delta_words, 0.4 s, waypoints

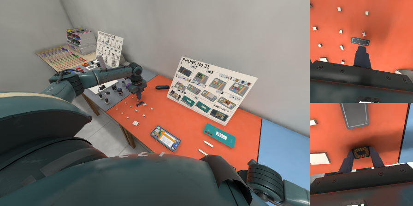R 280 541 36, 1 100 0, 82 0 -58, 44. L -107 495 515, 0 100 0, 71 0 71, 0. Base. Head 28 47. Camera 559, 0 73 68, 100 0 0

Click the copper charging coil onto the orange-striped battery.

R left 16 up 25 away 15 close 2 L right 0 B500500500
